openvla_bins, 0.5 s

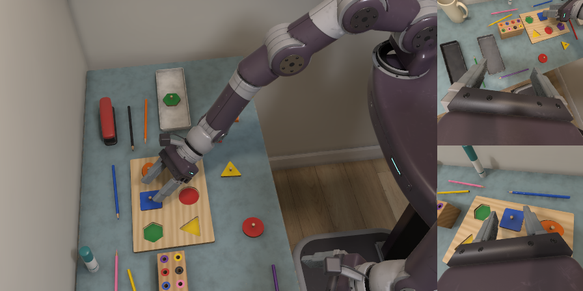R -166 109 1195, -69 69 21, -52 -68 52, 54. L 154 257 851, -63 25 74, 36 -74 56, 94. Camera 1072, -1 -61 -80

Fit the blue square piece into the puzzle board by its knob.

172 74 102 128 129 128 235 128 128 128 128 128 128 255
